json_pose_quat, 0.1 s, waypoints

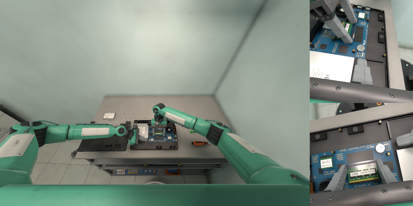R 510 -29 30, -45 0 -89, 0 100 0, 66. L 466 69 28, 1 -77 -64, -100 -1 -1, 0. Base. Head 0 46. Camera 137 2 759, 69 0 -72, 0 -100 0
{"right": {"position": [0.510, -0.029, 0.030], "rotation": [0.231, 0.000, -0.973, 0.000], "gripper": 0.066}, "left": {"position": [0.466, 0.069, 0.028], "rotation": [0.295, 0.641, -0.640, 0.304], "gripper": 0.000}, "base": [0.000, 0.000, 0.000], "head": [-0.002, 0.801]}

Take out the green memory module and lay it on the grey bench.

{"right": {"position": [0.511, -0.029, 0.045], "rotation": [0.233, -0.002, -0.973, 0.002], "gripper": 0.056}, "left": {"position": [0.462, 0.070, 0.015], "rotation": [0.290, 0.645, -0.643, 0.293]}, "head": [0.009, 0.800]}
